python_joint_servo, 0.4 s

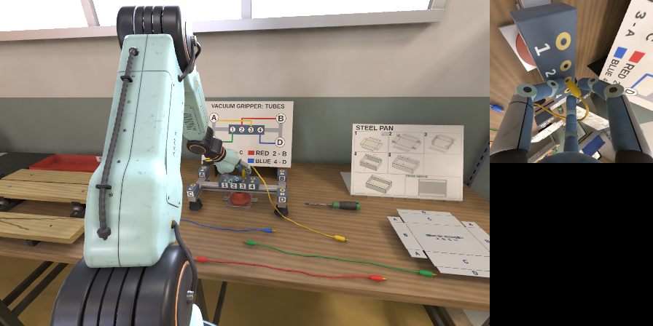R joints -9 33 108 -82 30 119, 595 -27 131, 50 -42 -76, 60 -47 65, 25, tips 0 -20 146, 18 10 146, -18 10 147. Torso joints 316. Base. Camera -146 -159 578, 87 14 -47, 14 -99 -3
arm.servo_j([-0.159, 0.582, 1.884, -1.423, 0.528, 2.086])
arm.gripper.move(0.025)
arm.move_thumb(0.000, -0.020, 0.146)
arm.move_index(0.018, 0.010, 0.146)
arm.move_middle(-0.018, 0.010, 0.147)
torso.move(0.316)
base.move(0.000, 0.000, 0.000)

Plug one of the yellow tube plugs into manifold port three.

arm.servo_j([-0.072, 0.584, 1.701, -0.614, 0.550, 1.253])
arm.gripper.move(0.026)
arm.move_thumb(0.000, -0.021, 0.146)
arm.move_index(0.019, 0.010, 0.146)
